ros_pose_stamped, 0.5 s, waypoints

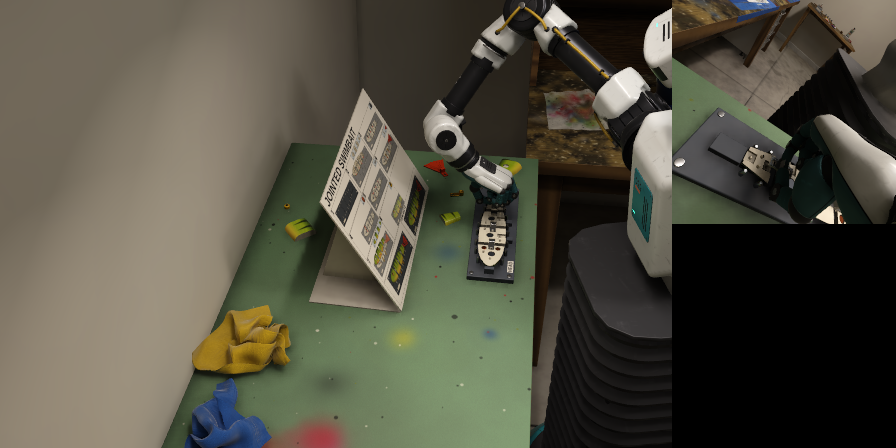R 261 -343 41, -7 2 -100, -95 31 8, 1, tips 18 34 106, 18 57 108, 6 44 67, -10 41 59, -21 41 53. Base. Camera 660 1142 1226, -2 -78 -63, -100 7 -5
pose: {position: {x: 0.2613, y: -0.3429, z: 0.0409}, orientation: {x: 0.588, y: -0.808, z: -0.029, w: 0.024}}
gripper: {position: 0.0014}
thumb: {thumb_x: 0.0178, thumb_y: 0.0342, thumb_z: 0.1059}
index: {index_x: 0.0184, index_y: 0.0574, index_z: 0.1077}
middle: {middle_x: 0.0063, middle_y: 0.0437, middle_z: 0.0669}
ring: {ring_x: -0.0098, ring_y: 0.0415, ring_z: 0.0586}
little: {little_x: -0.0215, little_y: 0.0407, little_z: 0.0533}
base: {forward: 0.0000, left: 0.0000, turn_left: 0.000}

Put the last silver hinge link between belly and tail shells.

pose: {position: {x: 0.2618, y: -0.3433, z: 0.0293}, orientation: {x: 0.585, y: -0.810, z: -0.030, w: 0.020}}
gripper: {position: 0.0002}
thumb: {thumb_x: 0.0178, thumb_y: 0.0352, thumb_z: 0.1059}
index: {index_x: 0.0194, index_y: 0.0534, index_z: 0.1057}
middle: {middle_x: 0.0062, middle_y: 0.0437, middle_z: 0.0673}
ring: {ring_x: -0.0099, ring_y: 0.0417, ring_z: 0.0584}
little: {little_x: -0.0208, little_y: 0.0407, little_z: 0.0536}
base: {forward: 0.0000, left: 0.0001, turn_left: 0.000}
